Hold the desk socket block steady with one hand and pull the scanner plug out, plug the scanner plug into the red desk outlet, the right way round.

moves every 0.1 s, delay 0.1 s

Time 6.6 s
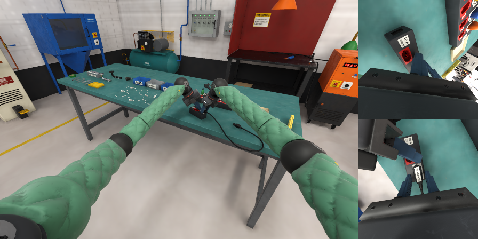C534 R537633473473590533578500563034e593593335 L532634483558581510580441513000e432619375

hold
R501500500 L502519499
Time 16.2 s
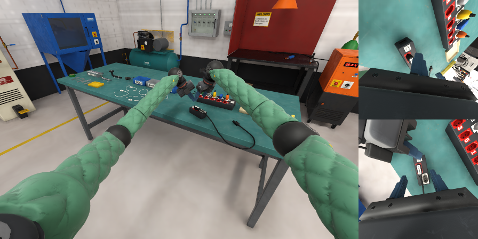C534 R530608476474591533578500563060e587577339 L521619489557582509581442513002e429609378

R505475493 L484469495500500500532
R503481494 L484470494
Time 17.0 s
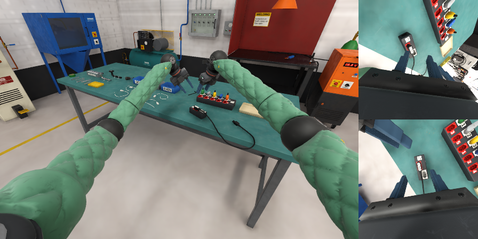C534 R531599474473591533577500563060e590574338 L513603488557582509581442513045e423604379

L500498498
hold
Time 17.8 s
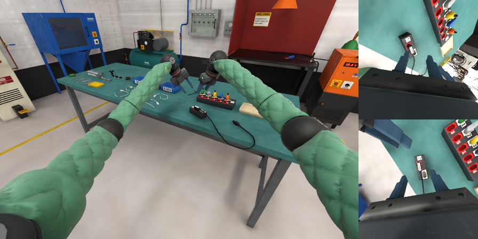C534 R531599474473591533577500563060e590574338 L513603487557582509581442513045e423604379

done
